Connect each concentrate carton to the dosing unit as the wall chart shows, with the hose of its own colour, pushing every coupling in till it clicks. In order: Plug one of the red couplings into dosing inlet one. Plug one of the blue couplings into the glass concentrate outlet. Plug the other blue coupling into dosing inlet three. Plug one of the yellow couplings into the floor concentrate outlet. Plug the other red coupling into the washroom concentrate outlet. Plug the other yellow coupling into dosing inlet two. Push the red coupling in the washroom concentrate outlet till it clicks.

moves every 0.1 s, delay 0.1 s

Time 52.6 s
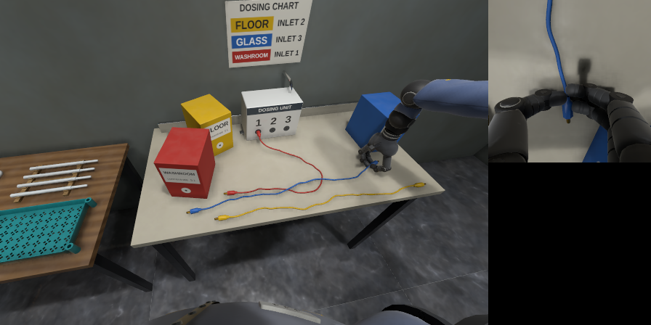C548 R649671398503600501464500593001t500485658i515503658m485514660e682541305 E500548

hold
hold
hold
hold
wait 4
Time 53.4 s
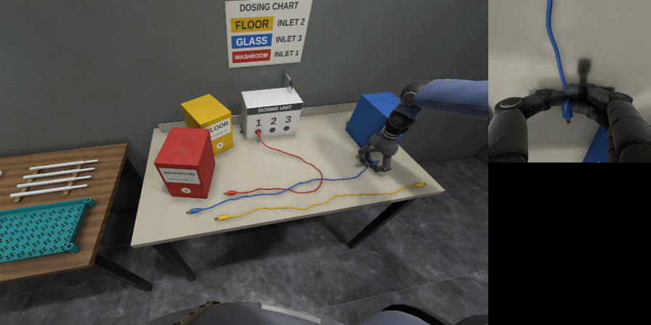C548 R649671398503600501464500593001t500485658i515503659m485513660e682541305 E500548

hold
hold
R500492498
R502484497500499500500
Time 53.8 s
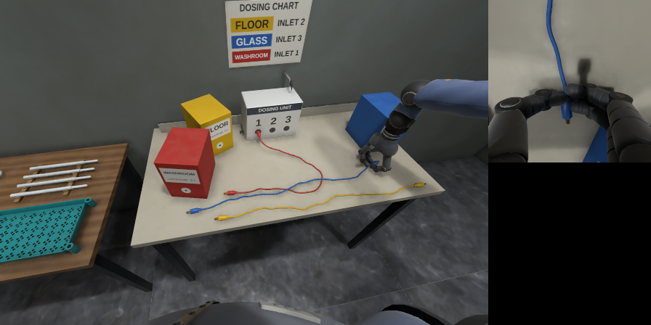C548 R649670398503600500464501593000t500485658i515503659m485512660e682541305 E500548

R506476494501497500500t500514492i500489494m500487494
R511472489500495500500t500511494i500492496m500490495e508492484
R521472485500492500500t500508496i500494497m500492496e511491477
R531474483500488499500t500510494i500493496m500490495e512494474
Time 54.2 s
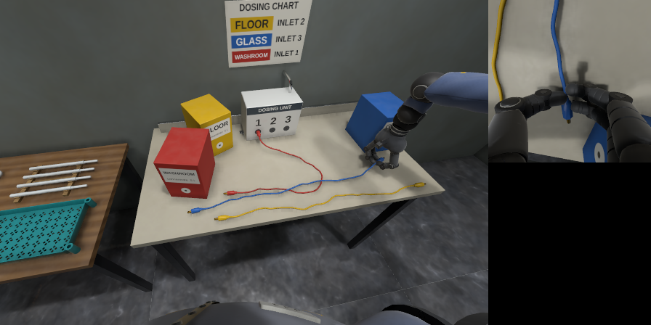C548 R653661395502600501459500591001t500484658i515503659m485513660e686537296 E500548

R539477484500485499500t500512493i500491495m500488494e512498473
R545480489500483499500t500514492i500490494m500487493e510501477
R547483498500483499500t500516491i500489493m500486493e506498485
R546483507500483499500t500517489i500487492m500484491
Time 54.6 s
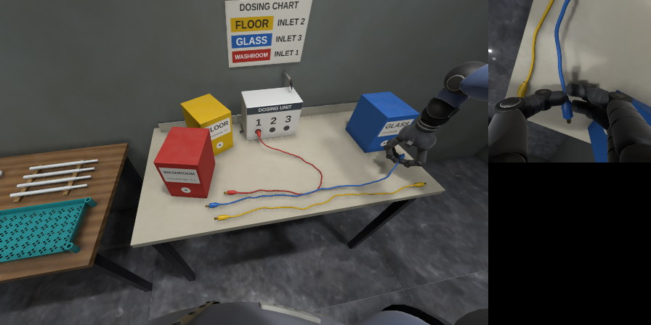C548 R669652390503600503441499581001t500484658i515503659m485513660e691536287 E500548

R542484513501483499500t500518489
R538486515501482499500
R531488515501482499500m500484491
R522489514501482499500
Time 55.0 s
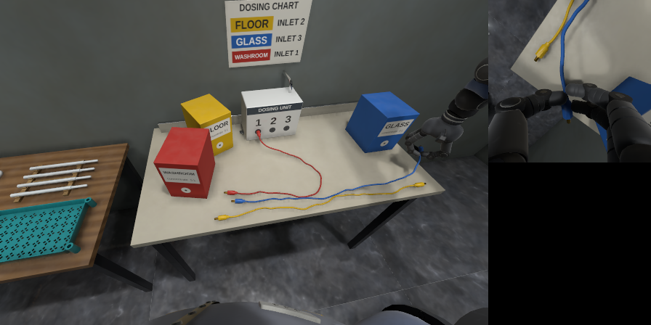C548 R688647394502600504422499563001t500485658i515503659m485513660e691535286 E500548

R512492509501483498500e495494510
R503494504501483498500
R493496500501482499500t500517490m500485492
R484500496501482500500t500513492i500490494m500487494
